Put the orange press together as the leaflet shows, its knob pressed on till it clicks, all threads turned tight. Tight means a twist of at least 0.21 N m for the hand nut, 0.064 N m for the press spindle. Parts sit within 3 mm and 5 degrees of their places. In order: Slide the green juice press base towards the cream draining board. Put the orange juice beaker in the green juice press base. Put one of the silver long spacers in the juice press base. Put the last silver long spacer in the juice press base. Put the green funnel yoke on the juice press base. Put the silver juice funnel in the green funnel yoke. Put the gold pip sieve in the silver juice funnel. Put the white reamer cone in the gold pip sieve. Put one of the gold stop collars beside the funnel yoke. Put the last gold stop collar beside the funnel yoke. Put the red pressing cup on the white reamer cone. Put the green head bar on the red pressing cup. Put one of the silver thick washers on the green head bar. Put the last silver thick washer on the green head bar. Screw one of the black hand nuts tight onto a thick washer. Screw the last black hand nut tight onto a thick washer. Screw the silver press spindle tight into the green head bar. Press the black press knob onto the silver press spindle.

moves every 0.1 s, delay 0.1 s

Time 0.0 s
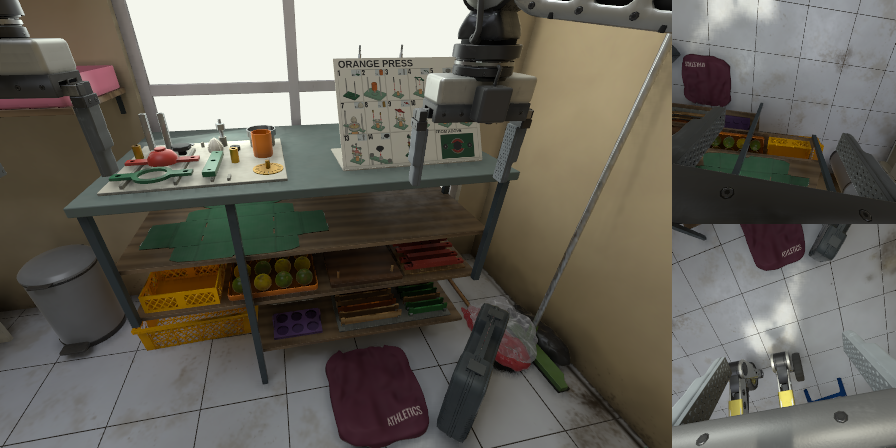C532 R539545351500600500600500510110e584501295 L418536335500600500400500491110e395495268 E494532

hold
R500499500 L500499500
R500495500e500495500 L500495500e500495500
R500490500e500490500 L500490500e500490500
R500485500e500485500 L500485500e500485500
R500482500e500482500 L500482500e500482500
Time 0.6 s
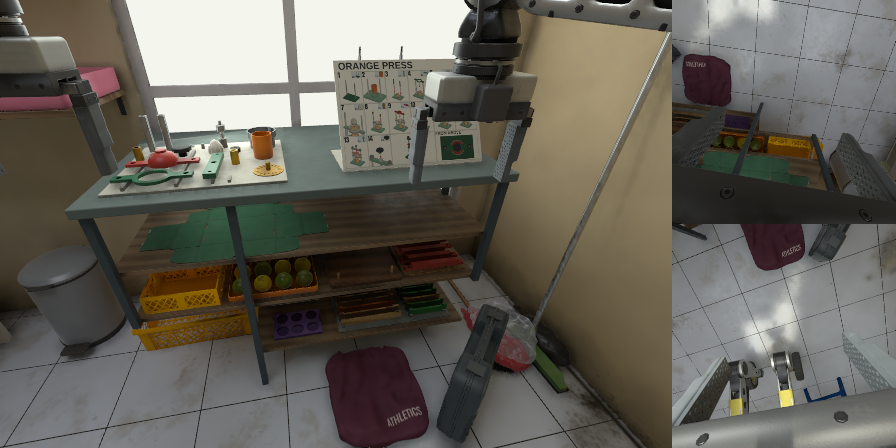C532 R539544351500600500600500510110e584501295 L418535335500600500400500491110e395495268 E494532

R500478500e499479500 L500478500e501479500
R500475500e499478500 L500475500e501479500
R500476500e499479500 L500476500e501479500
R500479500e500480500 L500480500e500480500
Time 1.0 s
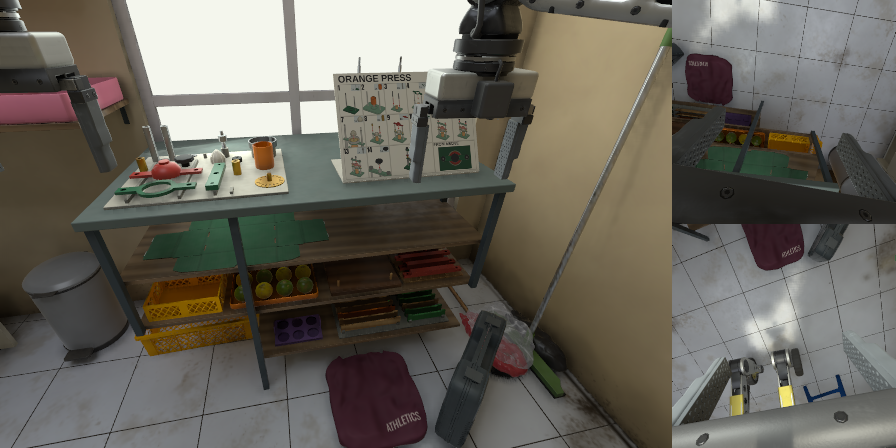C532 R539543351500600500600500509110e583501295 L418534335500600500400500491110e396494268 E494532

R500481500e500480500 L500481500e500480500
R500480500e500480500 L500480500e500480500
R500481500e500480500 L500480500e500480500
R500480500e500480500 L500480500e500480500
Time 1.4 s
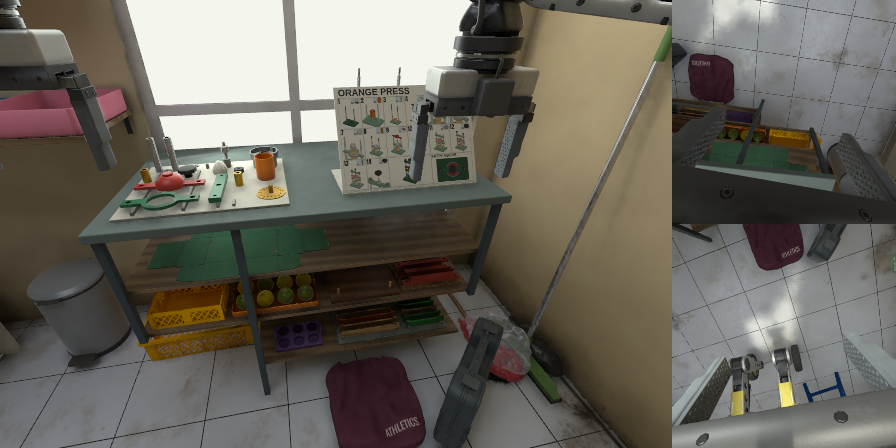C532 R539543351500600500600500509110e583501295 L418534335500600500400500491110e396494268 E494532

R500481500e500480500 L500481500e500480500
R500481500e500481500 L500481500e499480500
R500480500e500480500 L500480500e500480500
R500480500e500480500 L500481500e500480500
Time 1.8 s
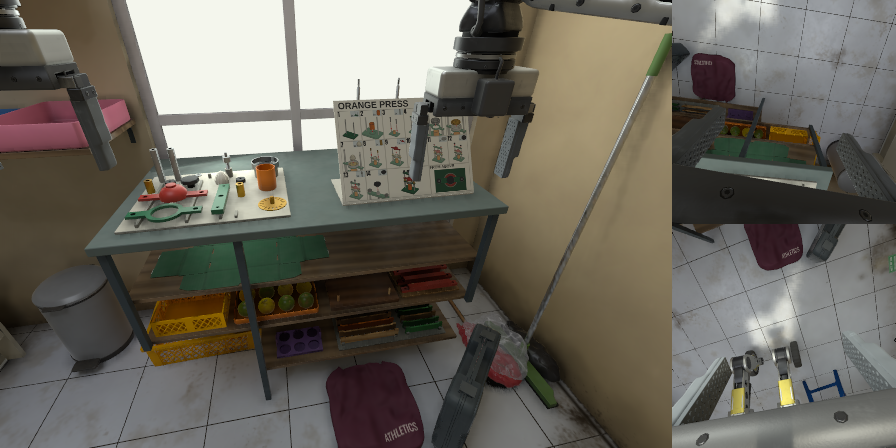C532 R539543351500600500600500510110e583501295 L419534335500600500400500491110e396494268 E494532

R500480500e500480500 L500480500e500480500
R500481500e500480500 L500480500e499480500
R500480500e500480500 L500480500e499480500
R500480500e500480500 L500480500e500480500
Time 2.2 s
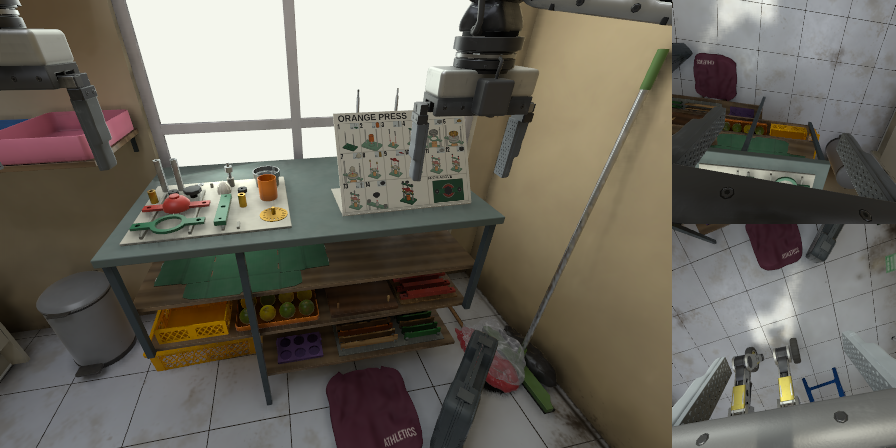C532 R539543351500600500600500510110e583501295 L418534335500600500400500491110e396494268 E494532

R500480500e500480500 L500480500e500480500
R500480500e500480500 L500480500e500480500
R500480500e500480500 L500480500e500480500
R500480500e500480500 L500481500e500480500
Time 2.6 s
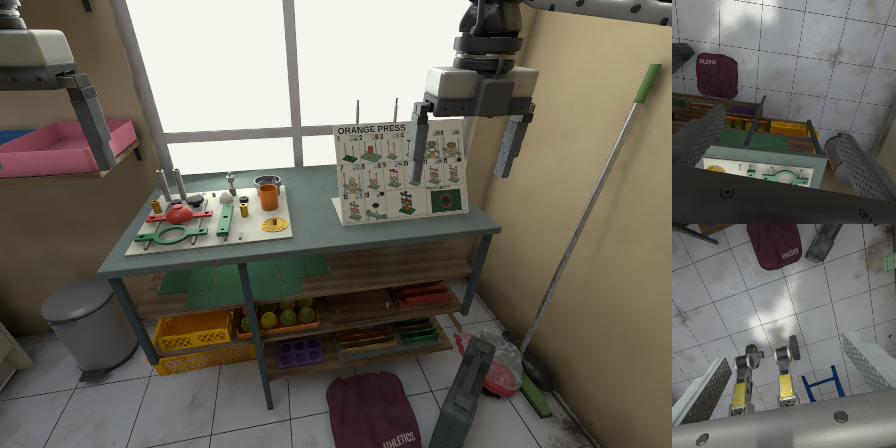C532 R539543351500600500600500509110e583500295 L418534335500600500400500491110e396493268 E494532

R500480500e500480500 L500480500e500480500
R500480500e500480500 L500480500e500480500
R500482500e501481500 L500482500e499480500
R500487500e502482500 L500487500e498481499
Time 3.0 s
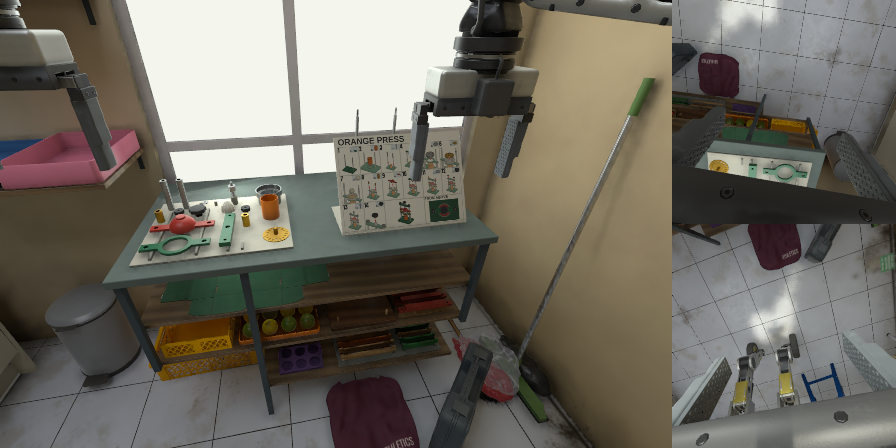C532 R539543351500600500600500509110e583501295 L418534335500600500400500491110e396494268 E494532

R500492500e501488500 L499492500e498488500
L500496500
hold
hold
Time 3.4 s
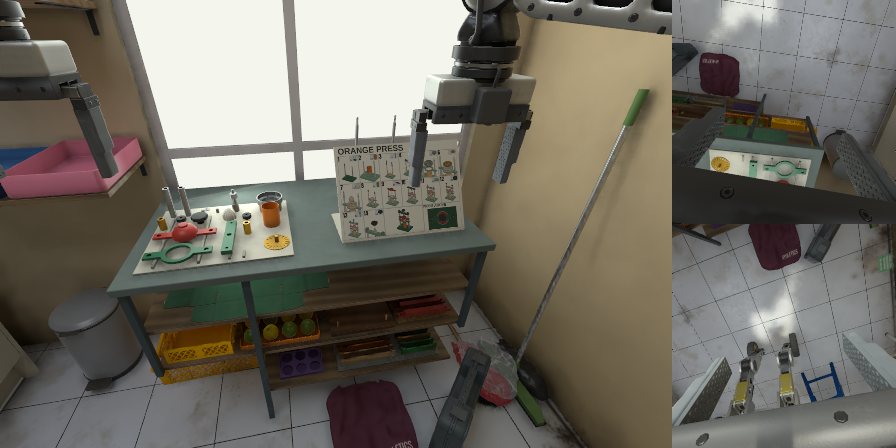C531 R539545351500600500600500509110e584501295 L418536335500600500400500491110e395495268 E494532

hold
hold
hold
B502500506
B507500516
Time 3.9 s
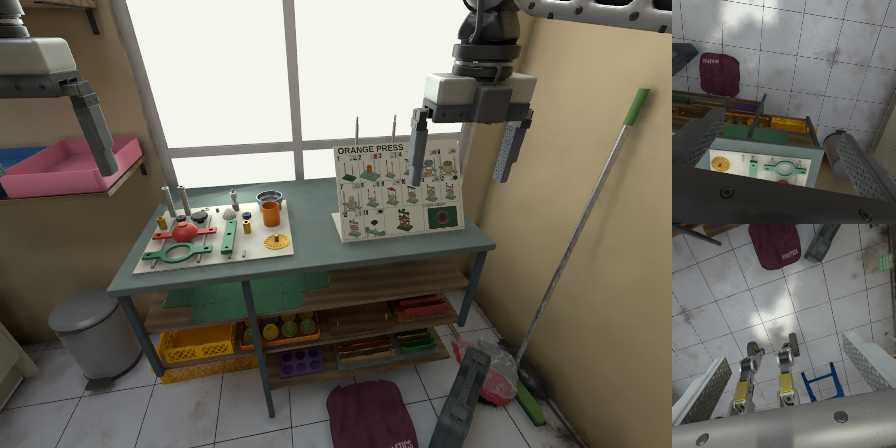C532 R539545351500600500600500509110e583501296 L418535335500600500400500491110e395495268 E494532

B513500529
L498501501 B518501541
R498500502 B522501552
L498500500 B525501560
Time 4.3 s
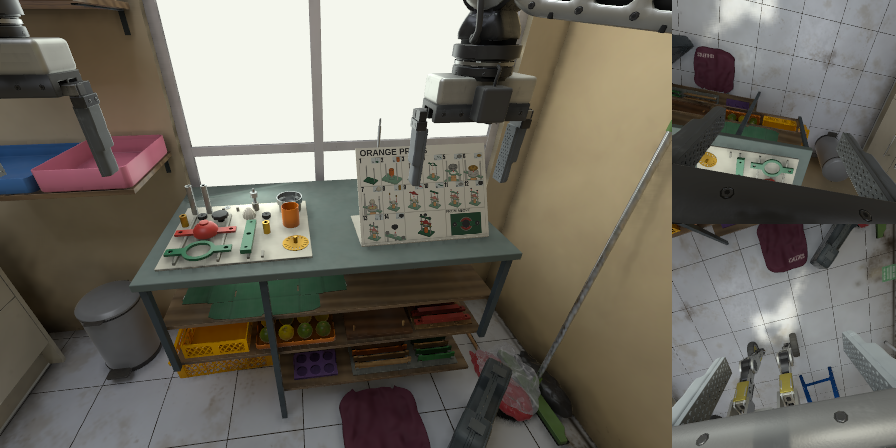C532 R539545351500600500600500509110e581501299 L418535335500600500400500491110e394495267 E494532

B528502567
L499500500 B530502572
R499500500 B532502575
B532502576
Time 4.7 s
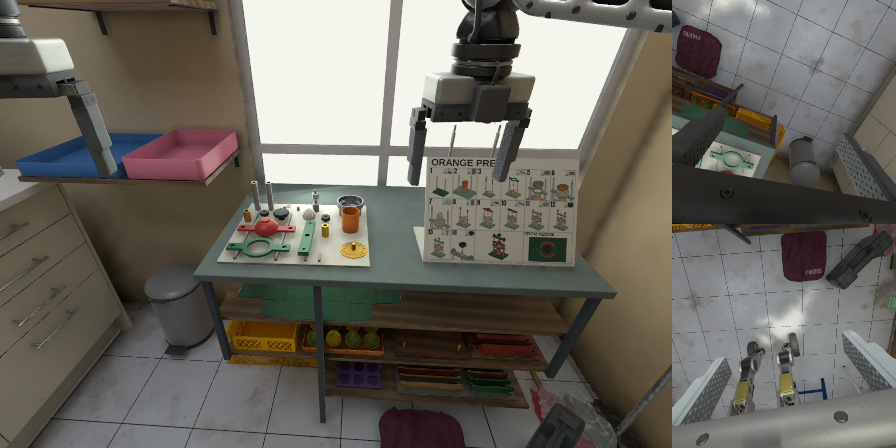C532 R539545351500600500600500510110e583501296 L418535334500600500400500491110e395495268 E494532

B531502574
B529502570
B527502565
B524502557
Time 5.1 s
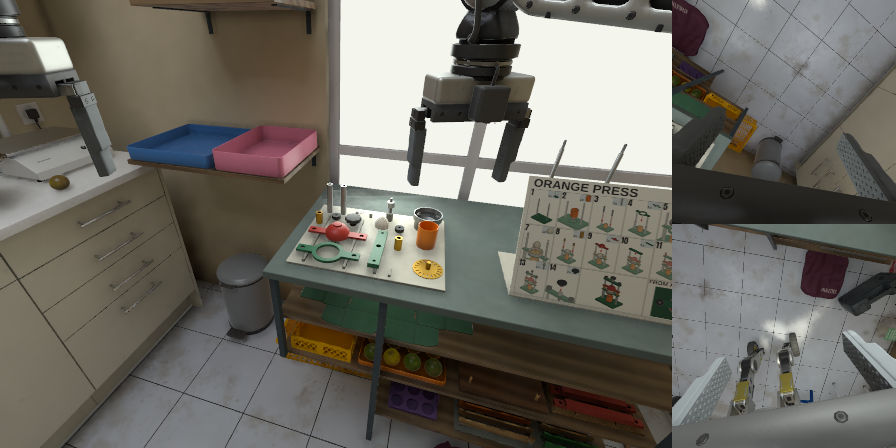C532 R539545351500600500600500510110e583501295 L418536334500600500400500491110e395495267 E494532

B520501548
B516501537
L502499499 B511500525
R502500499 B505500513
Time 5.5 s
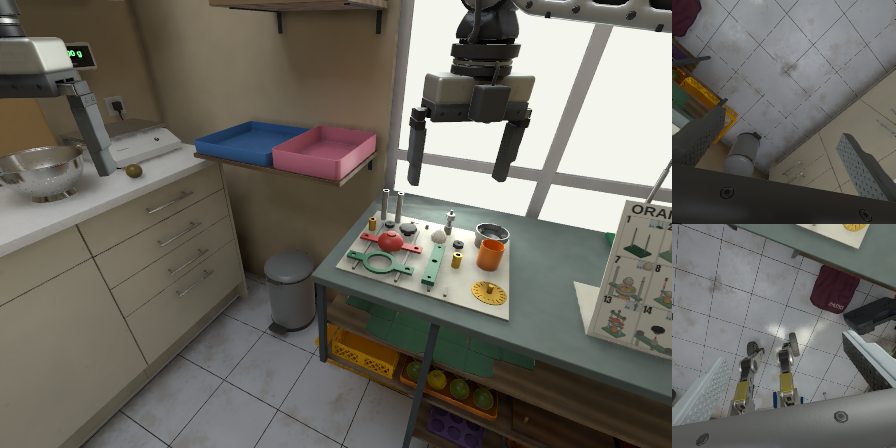C532 R539545351500600500600500509110e583501295 L418536334500600500400500491110e395495267 E494532

L502500500 B504500503
B511500498
B523500498
B535500498
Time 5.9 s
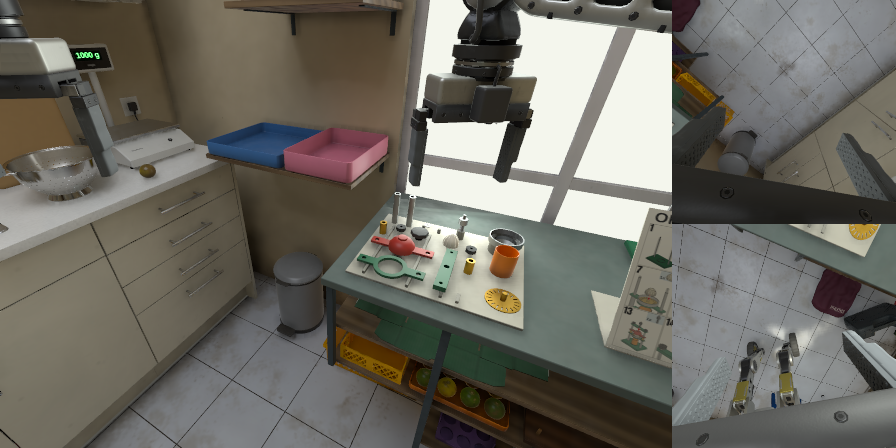C531 R539544351500600500600500509110e584502296 L418535335500600500400500491110e395495269 E494532

B545500498
B553500497
B559500496
B563499496
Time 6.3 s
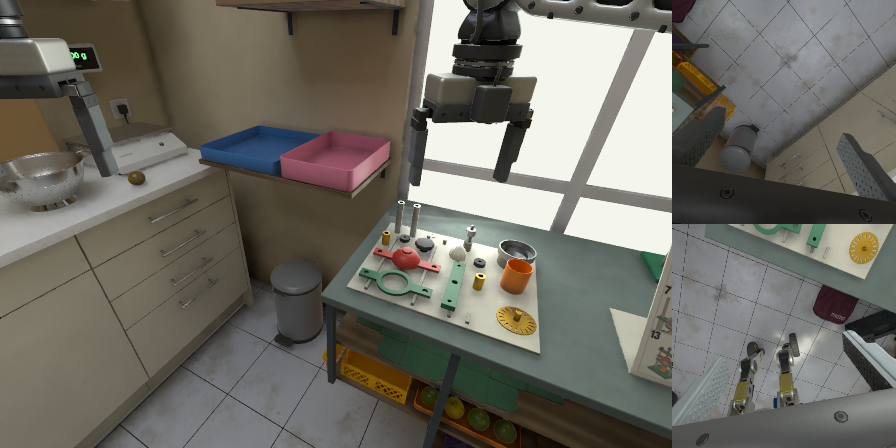C531 R539545351500600500600500509110e584501296 L418535335500600500400500491110e395495268 E494532

B565499496
B565500496
B562500496
B558500497
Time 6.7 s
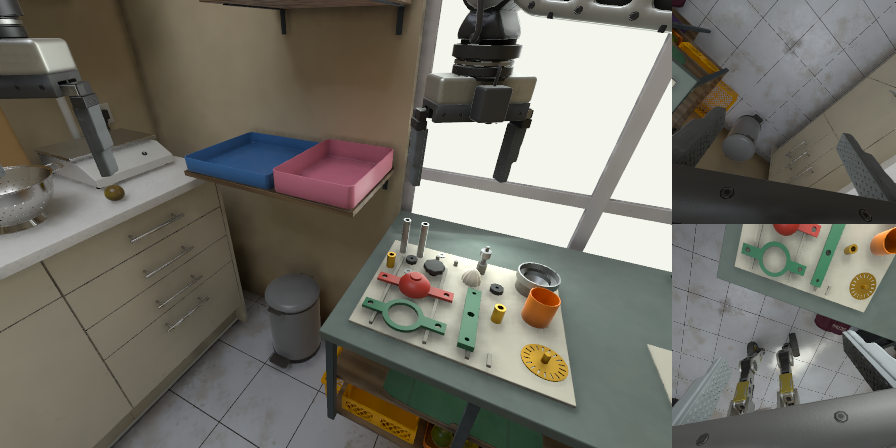C532 R539545351500600500600500509110e584501295 L418536335500600500400500491110e395495268 E494532

B552500497
B543500497
L500499499 B533500498
B523500499
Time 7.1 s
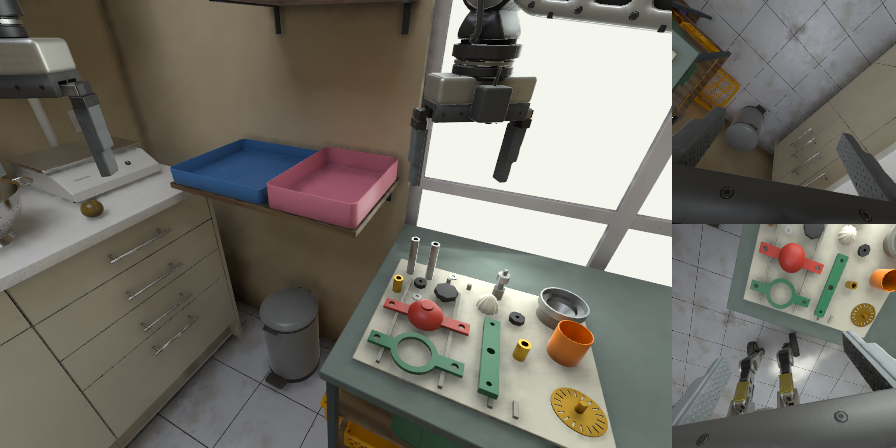C532 R539545351500600500600500509110e584501295 L418536335500600500400500491110e395495267 E494532

B512500499
B504500497
B503500489
B507500477
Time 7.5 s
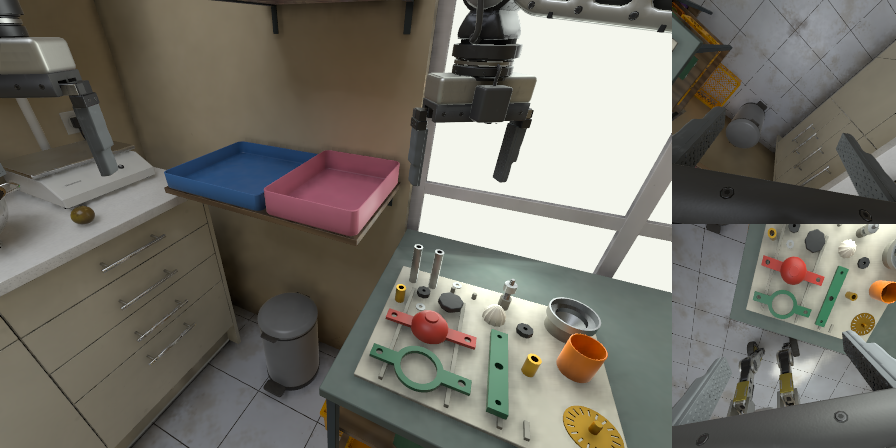C532 R539545351500600500600500509110e584501295 L418536335500600500400500491110e395495268 E494532

R502501501 L501501502 B512500465
R502501502 L502501503 B515499454
B518499445
B521499438
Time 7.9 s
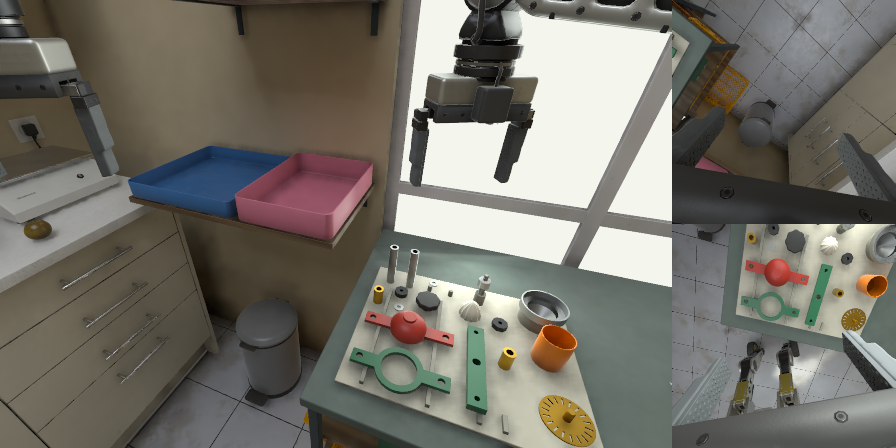C532 R539545351500600500600500509110e584501295 L419536335500600500400500491110e396495268 E494532

R501500500 B523499432
B525498427
L501500501 B525498424
B525498423
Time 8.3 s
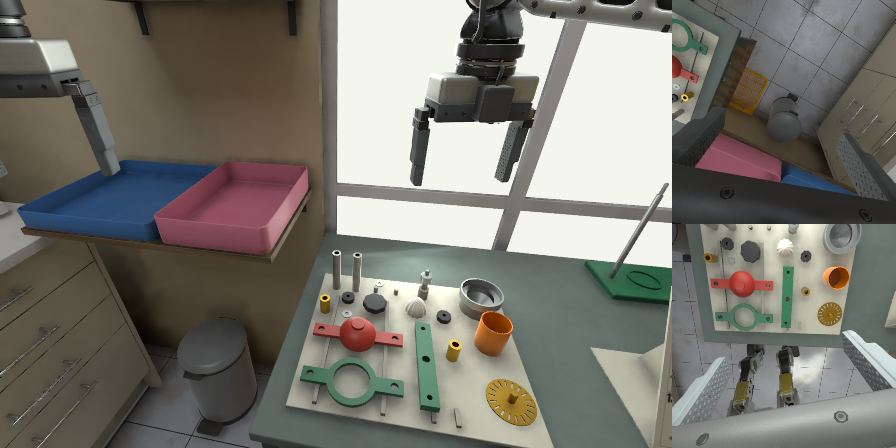C532 R540545351500600500600500509110e584501295 L419536335500600500400500491110e396495268 E494532

B525498423
B524498426
B523499431
B521499438
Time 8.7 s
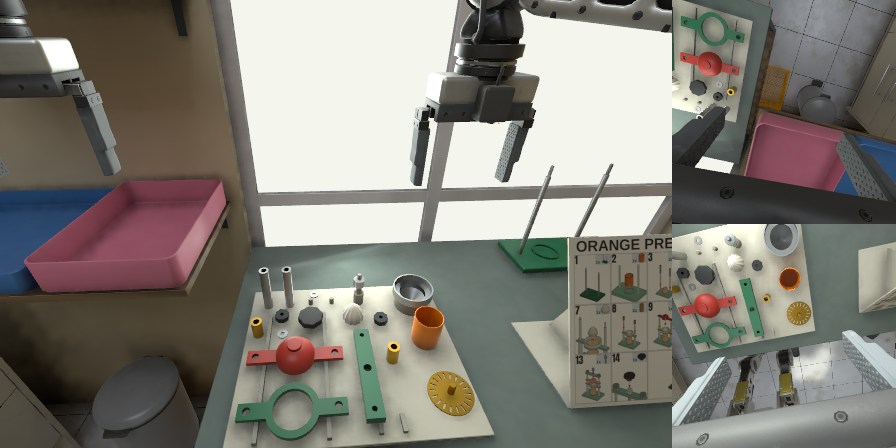C532 R539545351500600500600500509110e584501295 L419536335500600500400500491110e396495268 E494532

B518499445
B515499454
L500499498 B511500464
R499500500 L499500498 B508500476
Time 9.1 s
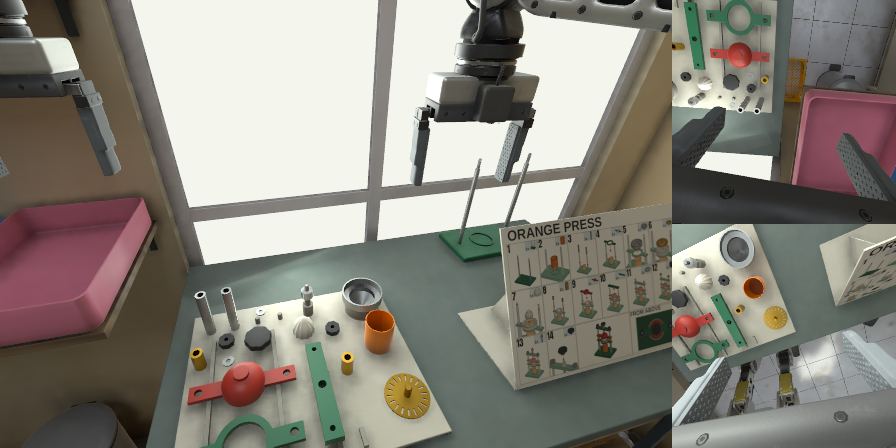C532 R539545351500600500600500510110e584501295 L419536335500600500400500491110e396495268 E494532

B504500487
R498500500 L498500499
hold
R499499499
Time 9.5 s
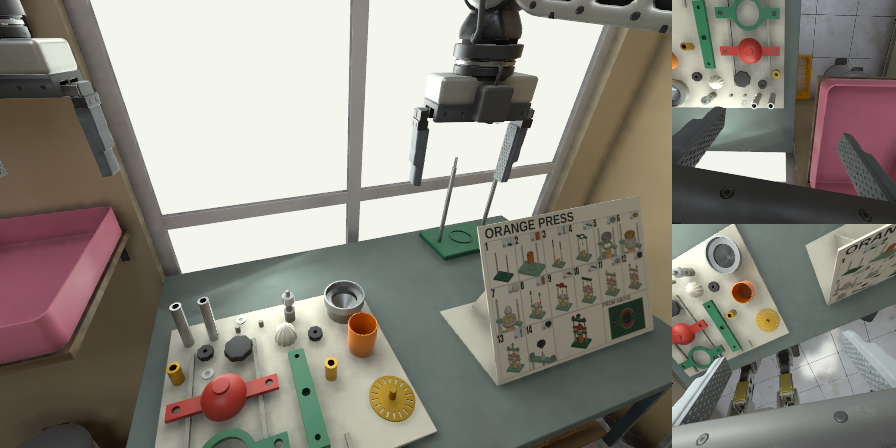C532 R539545351500600500600500510110e584501295 L418536335500600500400500491110e395495268 E494532

hold
hold
hold
hold
E499508
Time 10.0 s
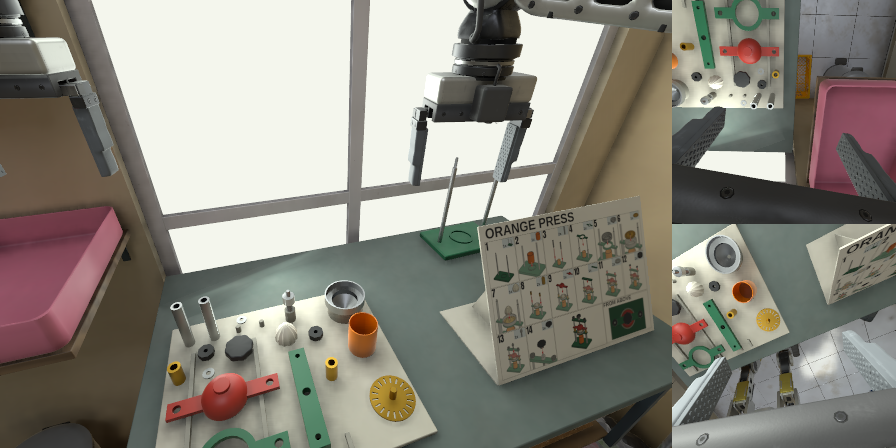C532 R539545351500600500600500510110e584501295 L418536335500600500400500491110e395495268 E494532

E498530
E496556
E495571
E496563
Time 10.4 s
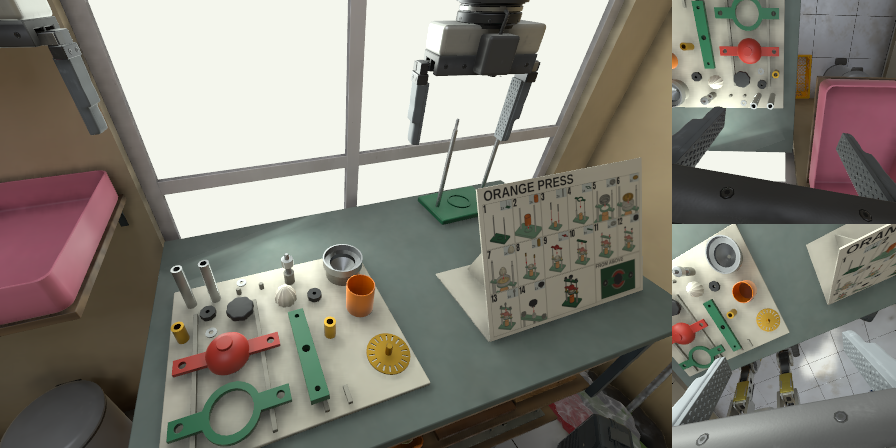C540 R538542352500600500599500511110e583499297 L417533335500600500401500490110e395492268 E494540

E498540
hold
hold
hold
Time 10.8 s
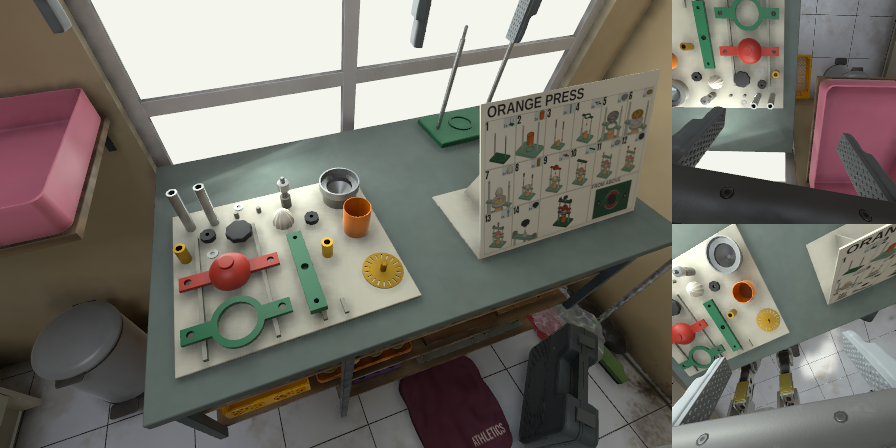C550 R536538354500600500599500512110e582495300 L416529336500600500401500488110e394489268 E493550

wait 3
B500500499
B500500495
B500500489
B500500482
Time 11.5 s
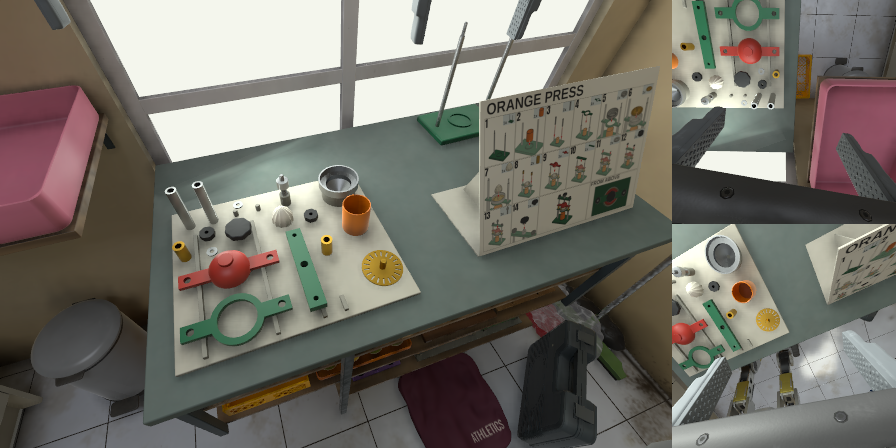C550 R536538354500600500599500512110e583495300 L416529336500600500401500489110e395489269 E493550

B500500476
R501500500 B500500469
L501500500 B500500463
B500500457
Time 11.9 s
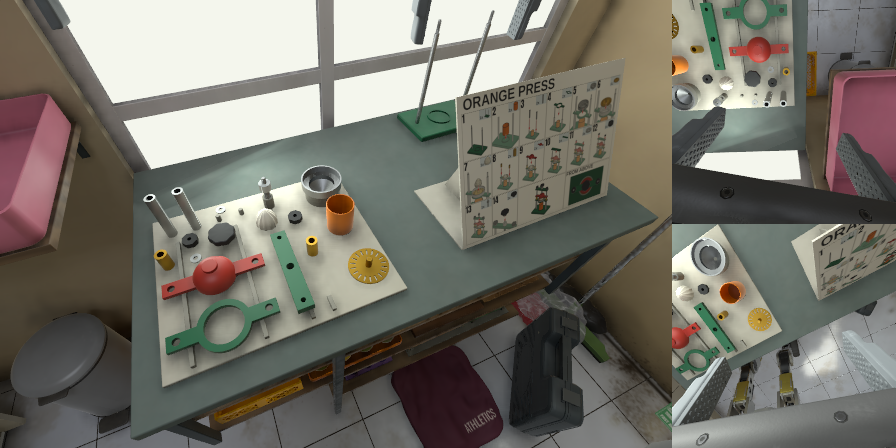C550 R536538354500600500599500512110e582495300 L416529336500600500401500488110e394489268 E493550

L501500501 B500500451
B500500446
R501500500 B500500441
B500500437
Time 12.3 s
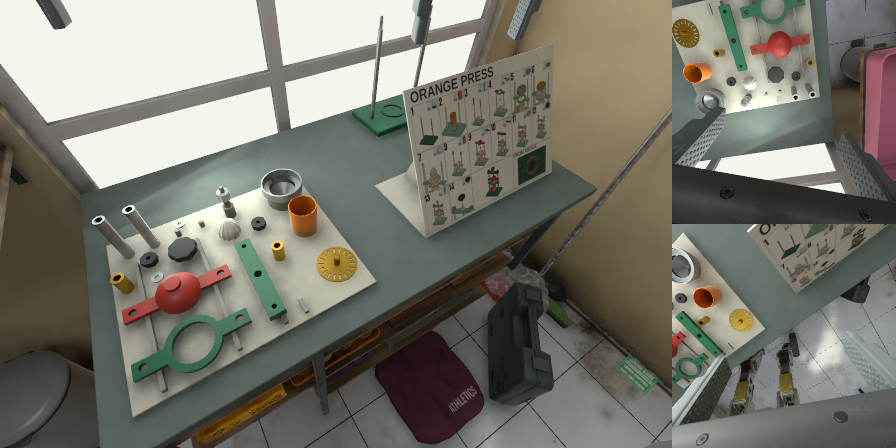C550 R537538354500600500599500512110e583495300 L416529336500600500401500488110e395489269 E493550

B500500432
L501500500 B500500429
B500500425
B500500423
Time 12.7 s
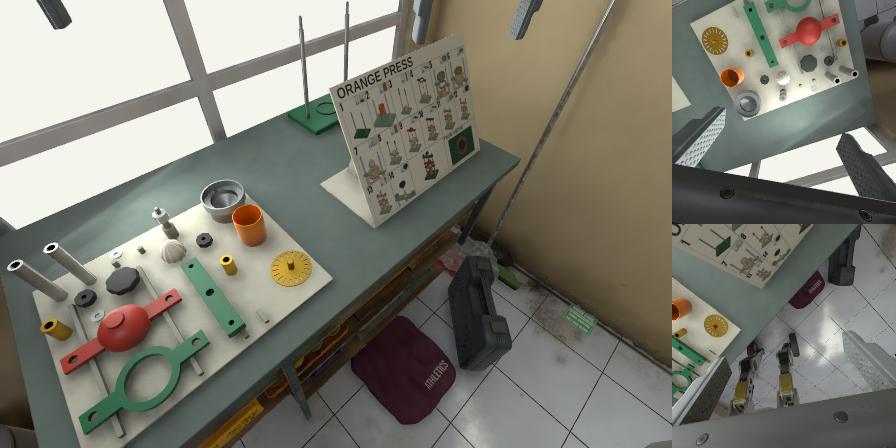C550 R537538354500600500599500512110e583495300 L417529336500600500401500488110e395489269 E493550

R501500499 B500500420
B500500418
B500500417
B500500417
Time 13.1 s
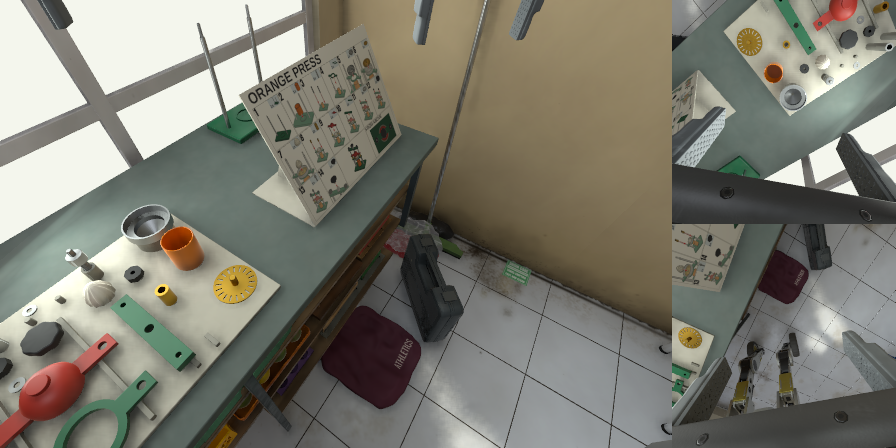C550 R537538354500600500599500512110e583495300 L417530336500600500401500489110e395489269 E493550

B500500416
B500500416
B500500417
B500500419
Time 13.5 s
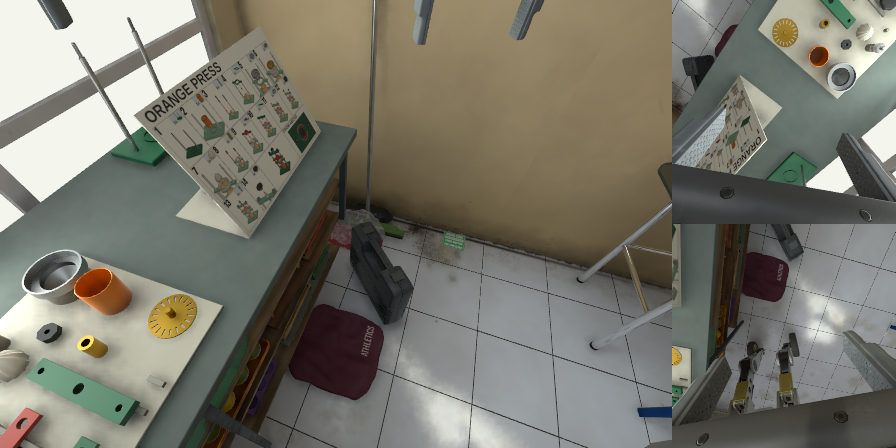C550 R537538354500600500599500512110e583495300 L417530336500600500401500488110e395489269 E493550

B500500421
B500500423
B500500425
B500500429
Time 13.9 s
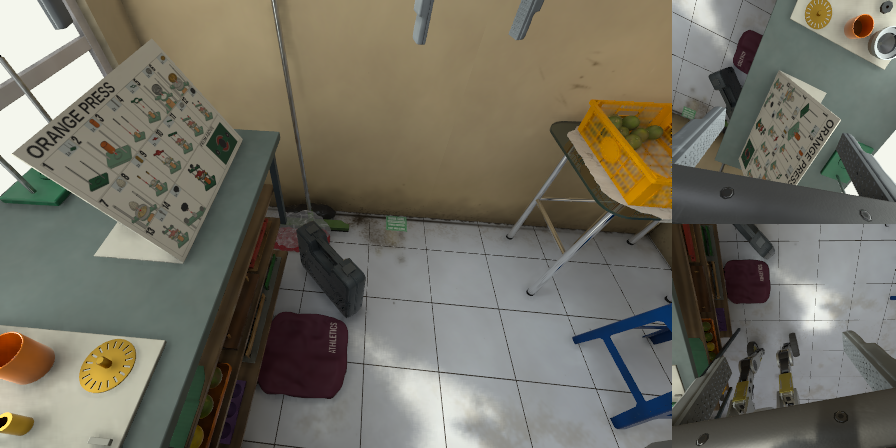C550 R537538354500600500599500512110e583495300 L417529336500600500401500488110e395489269 E493550

R499500500 B500500433
B500500437
B500500442
B500500447
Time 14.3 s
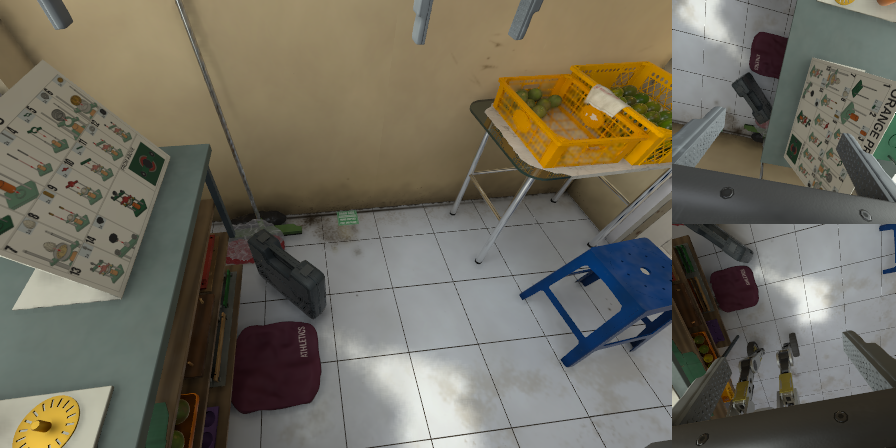C550 R537538354500600500599500512110e583495300 L417529336500600500401500488110e395489269 E493550

B500500452
L499500499 B500500458
B500500464
R499500500 B500500470
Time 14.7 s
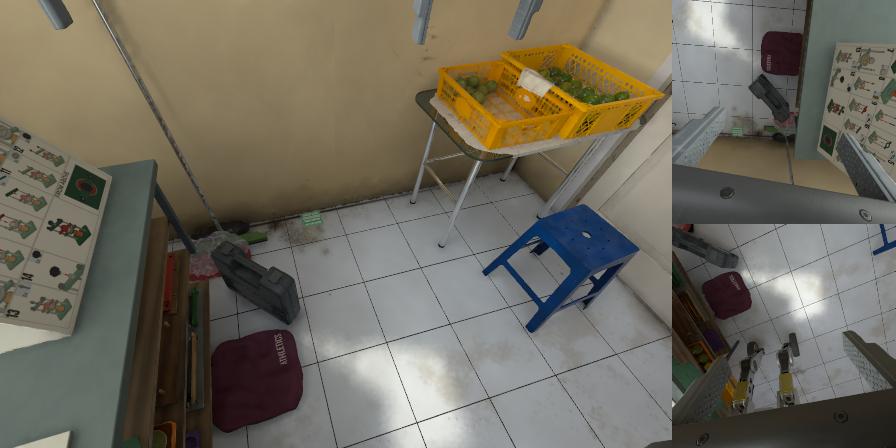C550 R537538354500600500599500512110e584495299 L416529336500600500401500489110e395489270 E493550

B500500476
L499500500 B500500483
R499500500 B500500489
hold
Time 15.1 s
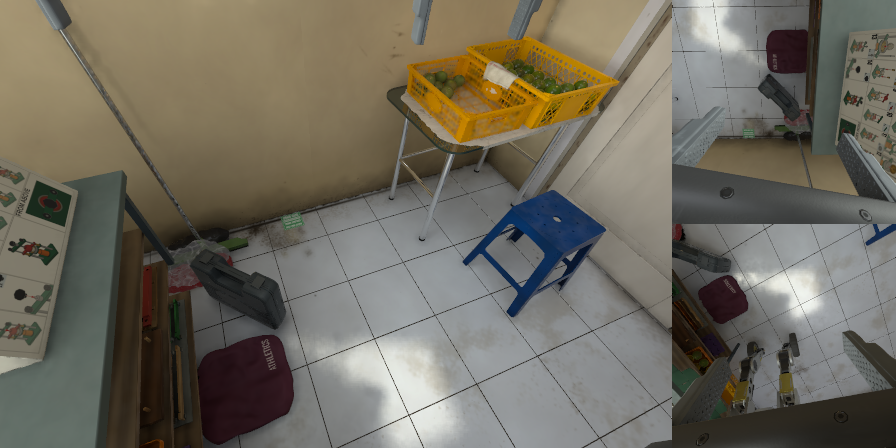C550 R537539354500600500599500512110e582495300 L416529336500600500401500489110e394489269 E493550

hold
hold
E508500
E530498
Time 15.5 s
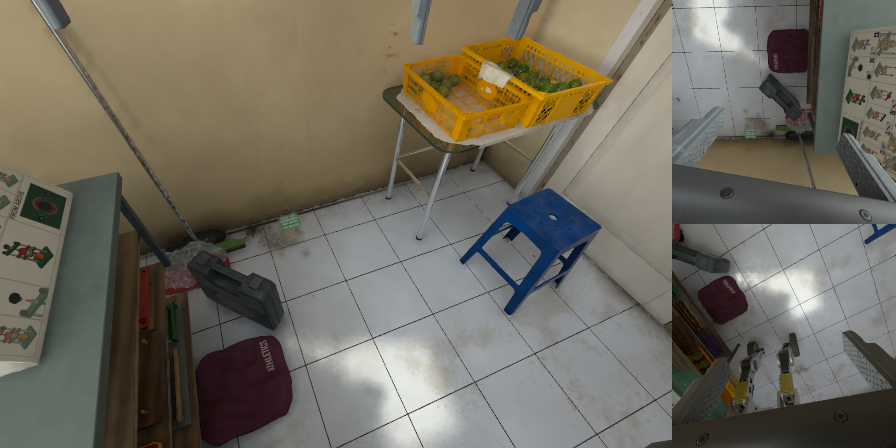C550 R536538354500600500599500512110e582495300 L416529336500600500401500488110e394489268 E493550

E563497
E596495
E620495
E628494
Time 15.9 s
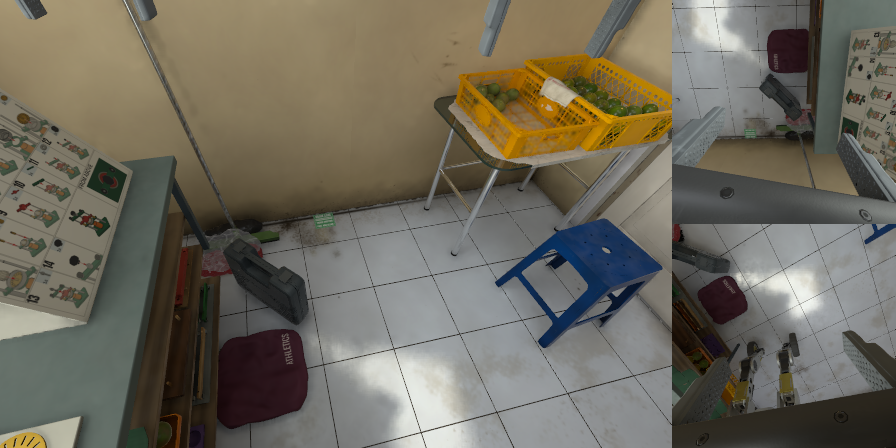C550 R562539343500600500599500490110e595496280 L440530351500600500401500510110e404489290 E506550

E619495
E595496
E560497
L501500500
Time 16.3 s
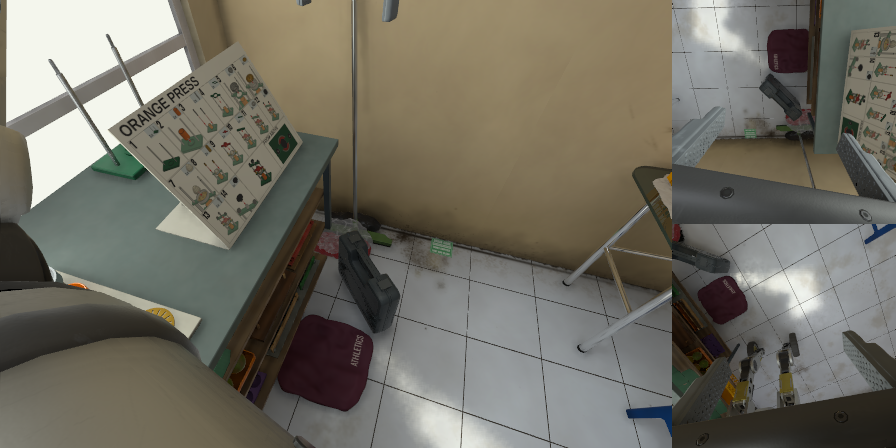C548 R608539296500600500581500442110e605496225 L506530363500600500419500558110e445489328 E535548

hold
hold
hold
hold
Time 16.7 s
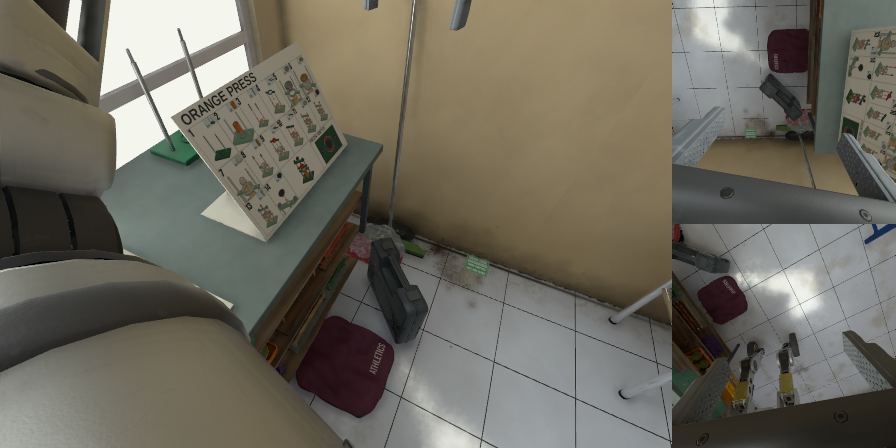C548 R614539284500600500575500434110e604496214 L520530361500600500425500566110e455489333 E541548

hold
L491499505500503502500
L481500511501507504500
L469503518501511507500
L461506524502514509500
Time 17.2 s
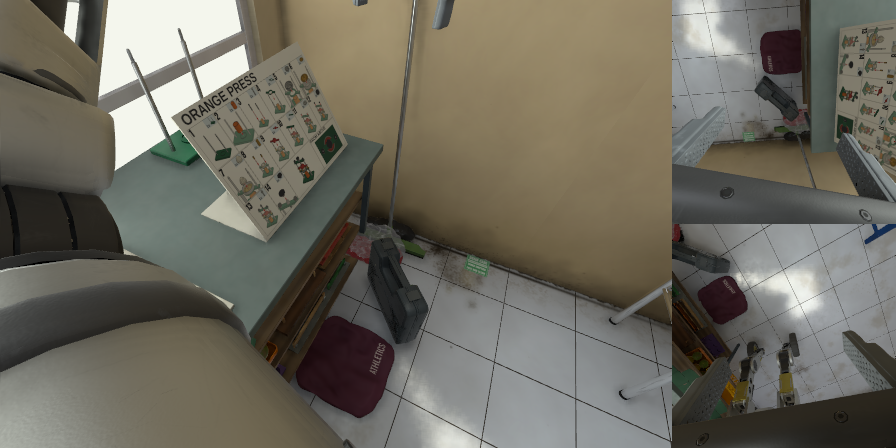C548 R614539284500600500575500434110e604496214 L512530366494600501432495573110e453491334 E541548

L458508527502515510500e485505502
L457509528502515510500e485504501
L457508528502515510500e485506501
L457508528502516511493e484508501
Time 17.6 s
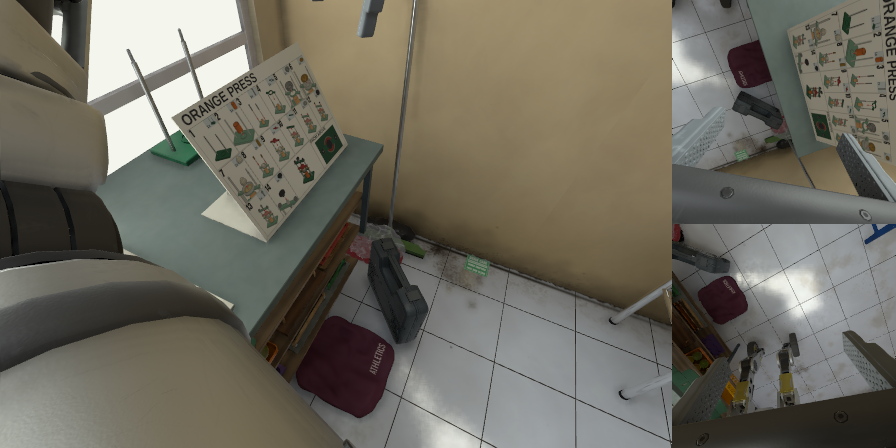C548 R614539284500600500575500434110e604496214 L496534376482598506449485585110e447493334 E541548

L458509528503516511500e484508501
L458511527503516510492e483509501
L458513527502516510500e482510500
L459514527502515510492e482513502
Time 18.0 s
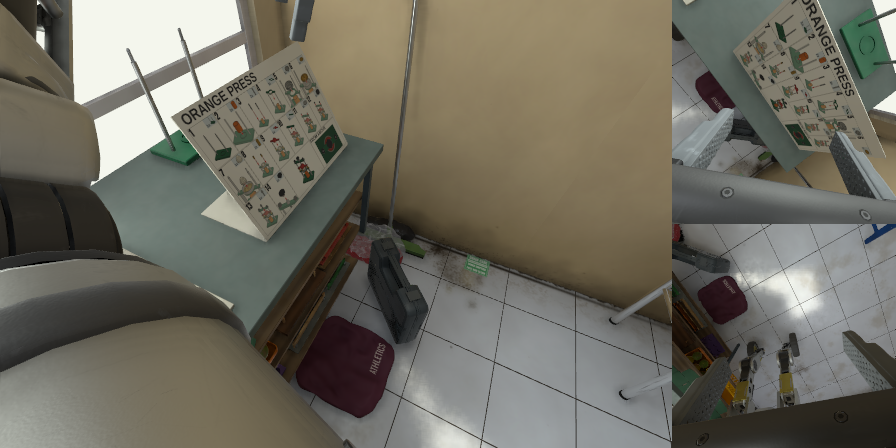C548 R614539284500600500575500434110e604496214 L475539390468593517478476594096e438497335 E541548

L460515528502515510500e481518503
L460517528502516511492e481522503
L460518527502516511500e480525502
L461519527503516510492e478526500
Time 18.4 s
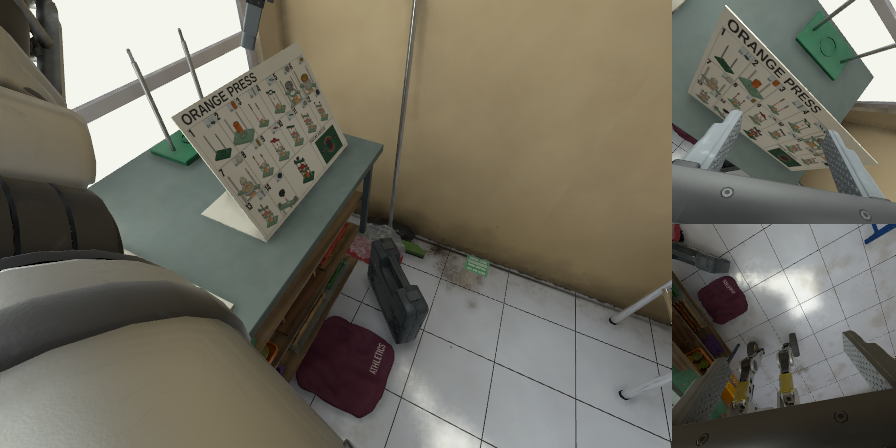C548 R614539284500600500575500434110e604496214 L458546402459587528504472596080e430507336 E541548

L461520527503516510500e479526499
L461522526502516510493e481524498
L462523526502515510500e482522496
L462523526503515510492e483520495
